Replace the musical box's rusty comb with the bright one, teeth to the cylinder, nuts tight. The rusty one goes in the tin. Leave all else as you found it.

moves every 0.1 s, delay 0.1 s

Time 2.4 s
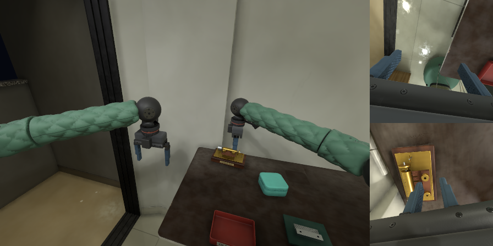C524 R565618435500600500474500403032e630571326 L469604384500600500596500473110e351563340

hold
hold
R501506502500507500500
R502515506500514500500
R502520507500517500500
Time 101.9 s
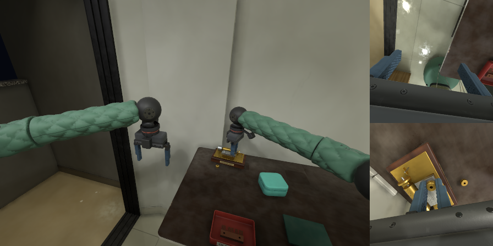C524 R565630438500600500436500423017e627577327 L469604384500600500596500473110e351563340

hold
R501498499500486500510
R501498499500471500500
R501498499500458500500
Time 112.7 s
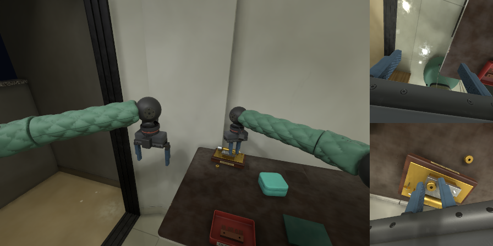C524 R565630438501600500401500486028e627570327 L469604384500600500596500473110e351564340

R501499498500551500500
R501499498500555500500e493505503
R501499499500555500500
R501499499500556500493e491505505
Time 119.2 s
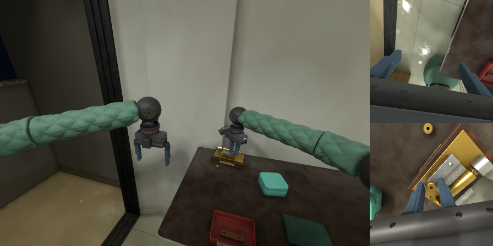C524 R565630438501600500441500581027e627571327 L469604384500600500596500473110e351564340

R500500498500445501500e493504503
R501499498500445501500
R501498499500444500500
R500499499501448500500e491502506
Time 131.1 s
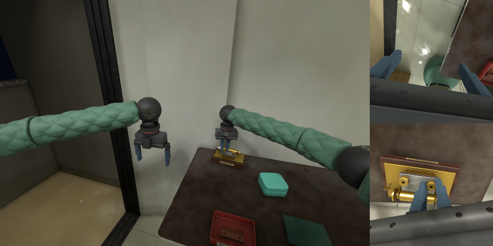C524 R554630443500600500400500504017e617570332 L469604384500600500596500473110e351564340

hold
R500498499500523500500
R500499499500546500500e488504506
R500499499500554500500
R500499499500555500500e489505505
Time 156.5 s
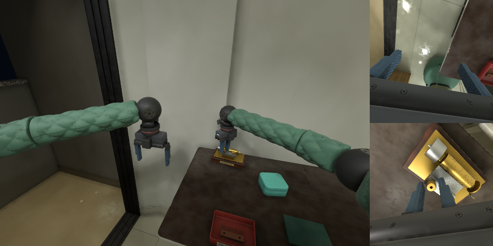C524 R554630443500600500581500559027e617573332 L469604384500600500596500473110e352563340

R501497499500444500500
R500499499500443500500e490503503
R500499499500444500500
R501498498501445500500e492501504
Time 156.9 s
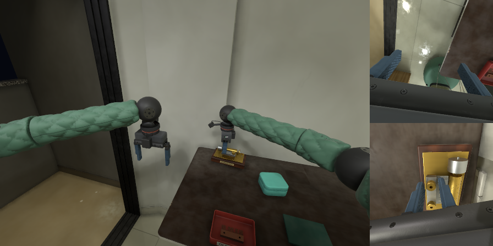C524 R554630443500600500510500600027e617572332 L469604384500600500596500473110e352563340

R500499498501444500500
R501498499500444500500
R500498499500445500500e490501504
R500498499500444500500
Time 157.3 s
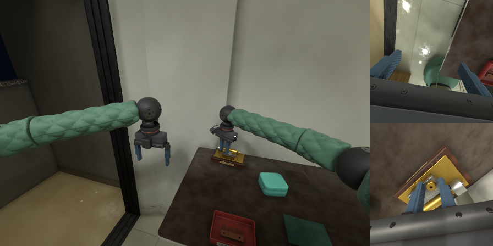C524 R554630443500600500433500574027e617571332 L469604384500600500596500473110e352563341

R501498498500444500500
R501499498500444500500e490503505
R501498499500449501500
R500498499500467501500
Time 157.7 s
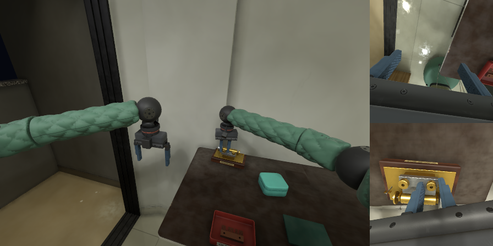C524 R554630443500600500400500500027e617570332 L469604384500600500596500473110e352563340

R500499498501488500500
hold
R501498499500500500500
hold
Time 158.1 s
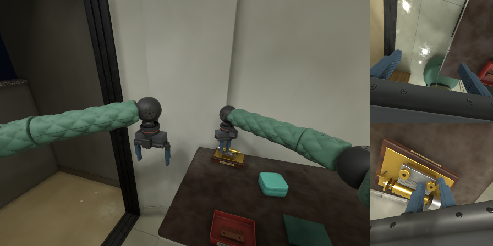C524 R554630443500600500404500471027e617570332 L469604384500600500596500473110e352563340

hold
R500498498500523500484e490502505
R501498498500546500500
R501498499500554500500
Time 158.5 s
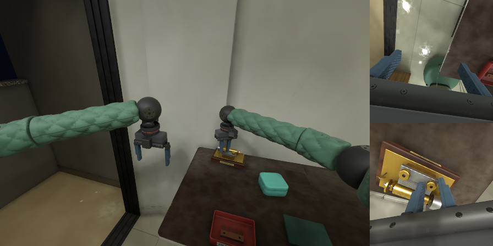C524 R554630443500600500401500483019e617570332 L469604384500600500596500473110e352563340

R501498499500554500500e490504504
R500498499500554500500
R500498499500554500492
R500498499500554500500e490505504
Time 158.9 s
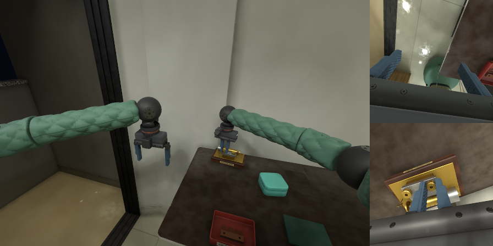C524 R554631443500600500420500560018e617571332 L469604384500600500596500473110e352563340

R500498499500554500500
R501498499500555500500
R501498499500555500500e490503505
R500498499500554500500
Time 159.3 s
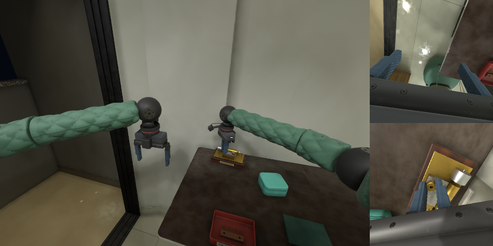C524 R554630443500600500488500599018e617572332 L469604384500600500596500473110e351563340

R500498499500554500500
R500498499500553500500
R500498499500554500500e489503505
R500498499500555500500
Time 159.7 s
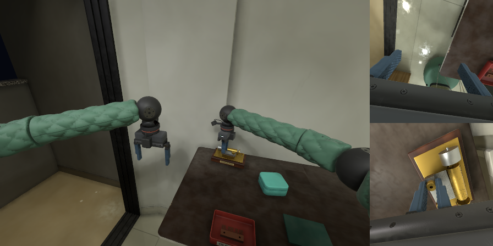C524 R554630443500600500564500577018e617572332 L469603384500600500596500473110e352563341

R500498499500553500500
R501498499500554500500e490506504
R500497499500555500500
R501497499500554500500
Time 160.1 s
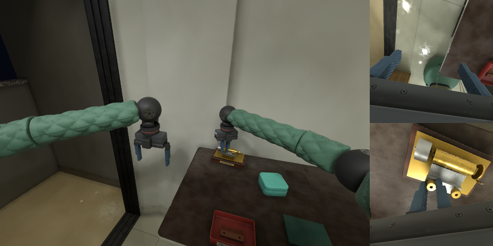C524 R554630443500600500600500506018e617573332 L469604384500600500596500473110e351563340

R500497499500553500500e490505503
R501498498500491500500
hold
hold
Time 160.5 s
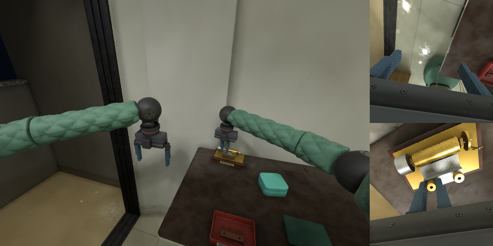C524 R554631443500600500590500457018e617574332 L469604384500600500596500473110e351564340

hold
hold
R500498498500507500500
R500498498500515500500
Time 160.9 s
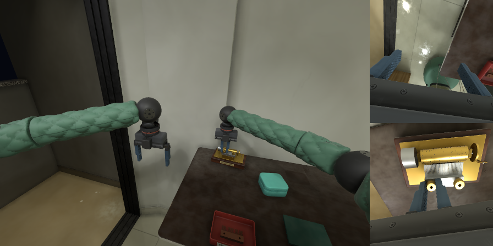C524 R554631443500600500596500473018e617574332 L469604384500600500596500473110e351564340

R500498498500518500500
R501498498500518500500
R501498498500511500500
R501498498500504500500
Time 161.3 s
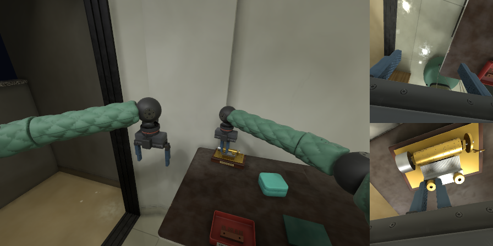C524 R554631443500600500587500451017e617575332 L469604384500600500596500473110e352564340

hold
hold
R501498499500519500500e491502503
R501498499500538500500
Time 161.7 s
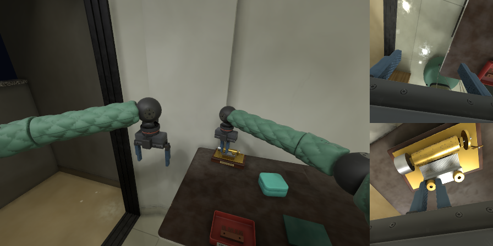C524 R554631443500600500585500448017e617575332 L469604384500600500596500473110e352564340

R501498498500545500500
R501498498500490500500e491502504
hold
R501498498500483500500
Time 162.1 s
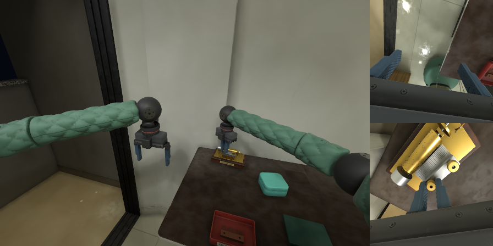C524 R554630443500600500564500423017e617575332 L469604384500600500596500473110e352563340

hold
R501498498500499500504
R501498498500501500490
R501498498500507500500
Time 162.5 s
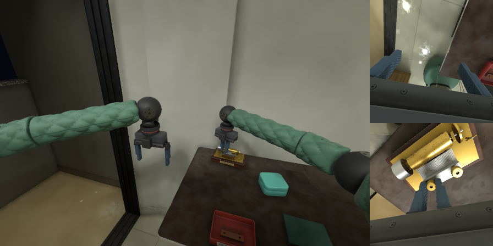C524 R554630443500600500574500432017e617575332 L469604384500600500596500473110e352563340

R501498498500515500500
R501498498500519500500
R501498498500517500500
R501498498500510500500
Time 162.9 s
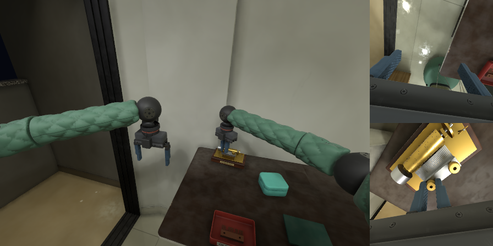C524 R554630443500600500558500419017e617575332 L469604384500600500596500473110e352563340

hold
hold
R501498498500500500500
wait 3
R501498498500500500524
hold
hold
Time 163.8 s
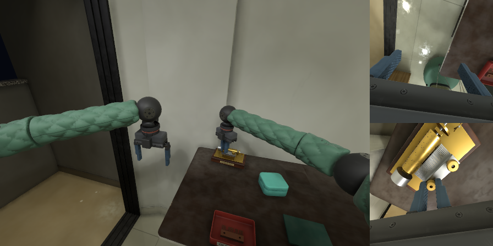C524 R554630443500600500553500415017e617576332 L469604384500600500596500473110e352563340

hold
hold
L500499499
R500497499
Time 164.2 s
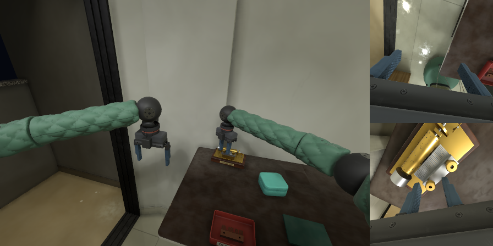C524 R554630443500600500553500415041e617576332 L469604384500600500596500473110e352563341

R500486499
R501472498
R504465493
R508465488
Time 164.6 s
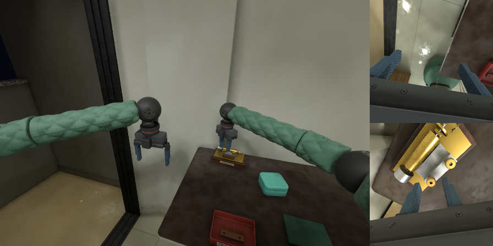C524 R554624443500600500553500415041e617573332 L469604384500600500596500473110e351563340

R515469481e515488493
R520476473
R526479465
R527480462
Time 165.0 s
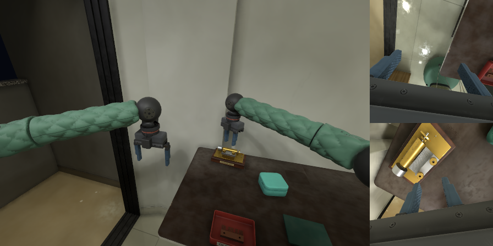C524 R560612435500600500553500415041e627568327 L469604384500600500596500473110e352563340

R526482465
R520486472
R511492483
hold
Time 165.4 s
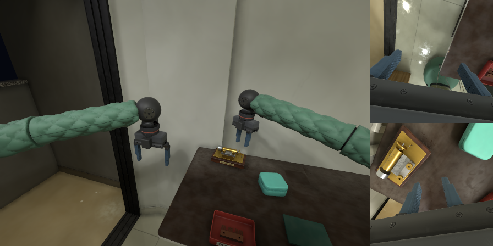C524 R569605422500600501553501415041e641567318 L468604384500600500596500473110e351564341

hold
hold
hold
hold
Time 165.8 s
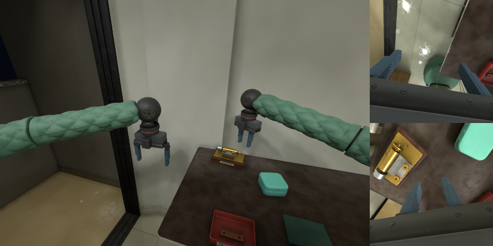C524 R570605420500600500553500415041e643567317 L468604384500600500596500473110e351564340

hold
R501498499
hold
hold
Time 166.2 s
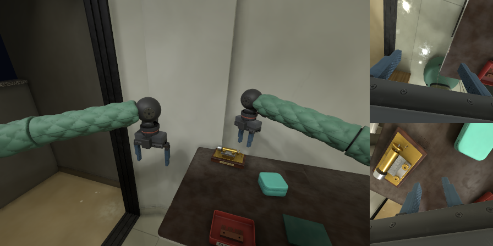C524 R570605420500600500553500415041e643567317 L468604384500600500596500473110e351564340

hold
hold
hold
hold
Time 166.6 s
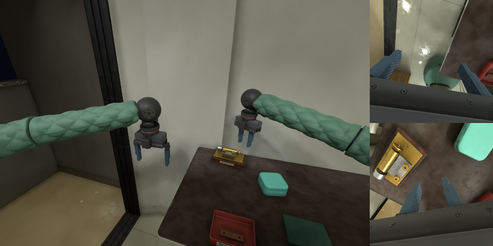C524 R571605420500600500553500415041e643567317 L468604384500600500596500473110e351564340

done
